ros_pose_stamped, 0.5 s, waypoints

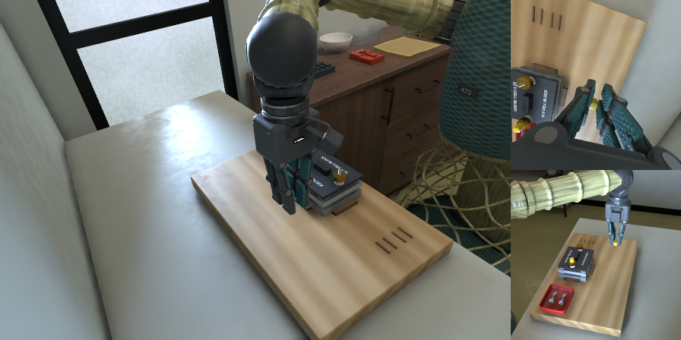R 825 221 149, 1 0 -100, 98 19 1, 14. Camera 982 591 504, -22 -77 -60, -93 35 -11
pose: {position: {x: 0.8247, y: 0.2206, z: 0.1494}, orientation: {x: 0.637, y: 0.771, z: 0.003, w: 0.003}}
gripper: {position: 0.0137}

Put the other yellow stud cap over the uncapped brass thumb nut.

pose: {position: {x: 0.7164, y: 0.2026, z: 0.1623}, orientation: {x: 0.637, y: 0.771, z: 0.002, w: 0.002}}
gripper: {position: 0.0000}
